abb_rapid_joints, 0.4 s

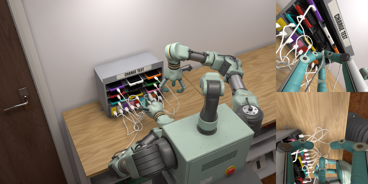R joints 86 31 -71 100 142 -138 -25, 499 -147 201, 0 0 -100, -82 58 0, 48, tips 0 -32 132, 28 16 132, -28 16 132. L joints 36 10 -69 121 -7 -106 -85, 532 -10 171, 100 -5 -8, 8 -1 100, 1, tips 0 13 145, 4 -3 145, -5 -4 143. Torso joints 392. Base. Camera -544 495 1253, 69 -30 -66, -42 -91 -3
T_ROB_R: MoveAbsJ [86.4,31.0,-70.8,99.6,142.0,-137.6,-24.6], vmax, fine, tool0;
T_ROB_R: g_MoveTo 47.9;
T_ROB_R: Set_thumb [0.0,-31.9,132.3];
T_ROB_R: Set_index [27.8,15.8,132.2];
T_ROB_R: Set_middle [-27.6,16.2,132.0];
T_ROB_L: MoveAbsJ [36.0,10.4,-68.9,121.3,-7.0,-106.5,-85.2], vmax, fine, tool0;
T_ROB_L: g_MoveTo 0.9;
T_ROB_L: Set_thumb [0.0,13.5,145.1];
T_ROB_L: Set_index [3.7,-3.4,145.1];
T_ROB_L: Set_middle [-5.5,-4.0,143.4];
Set_torso [392.0];
Set_base [0.0,0.0,0.0];

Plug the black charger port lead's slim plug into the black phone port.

T_ROB_R: MoveAbsJ [86.4,31.0,-70.6,100.2,141.8,-137.8,-24.2], vmax, fine, tool0;
T_ROB_R: g_MoveTo 48.0;
T_ROB_R: Set_thumb [0.0,-32.1,132.1];
T_ROB_R: Set_index [27.9,15.9,132.1];
T_ROB_R: Set_middle [-27.5,16.1,132.2];
T_ROB_L: MoveAbsJ [39.0,11.8,-68.2,112.1,-8.9,-99.5,-81.6], vmax, fine, tool0;
T_ROB_L: g_MoveTo 45.5;
T_ROB_L: Set_thumb [0.0,-20.4,119.4];
T_ROB_L: Set_index [-32.8,19.2,101.0];
T_ROB_L: Set_middle [29.4,17.4,104.4];
Set_base [-0.1,0.0,0.0];
